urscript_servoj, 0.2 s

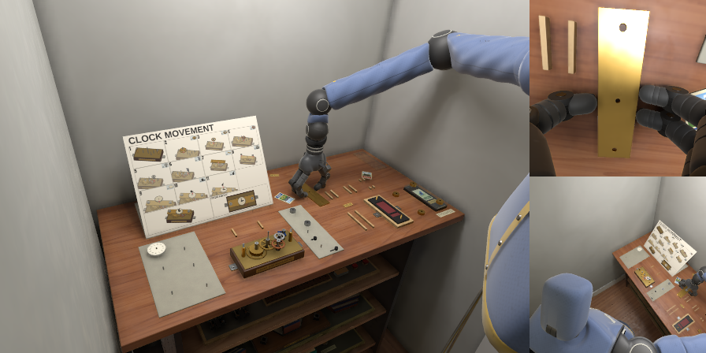R joints 81 58 -107 96 -65 -7 64, 707 -466 862, 0 0 -100, 45 89 0, 46, tips 0 -35 158, 15 33 160, -15 33 160. Torso joints 864. Base. Camera 293 612 1630, 42 -74 -53, -86 -52 4
servoj([1.4056, 1.0116, -1.8681, 1.6684, -1.1411, -0.1302, 1.1122])
rq_move(178)
set_thumb([0.000, -0.035, 0.158])
set_index([0.015, 0.033, 0.160])
set_middle([-0.015, 0.033, 0.160])
set_torso([0.864])
set_base([0.000, 0.000, 0.0000])

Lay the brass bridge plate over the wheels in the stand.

servoj([1.4015, 1.0086, -1.8694, 1.6628, -1.1375, -0.1307, 1.1097])
rq_move(177)
set_thumb([0.000, -0.034, 0.159])
set_index([0.015, 0.033, 0.161])
set_middle([-0.015, 0.033, 0.161])
set_base([0.000, 0.000, 0.0001])
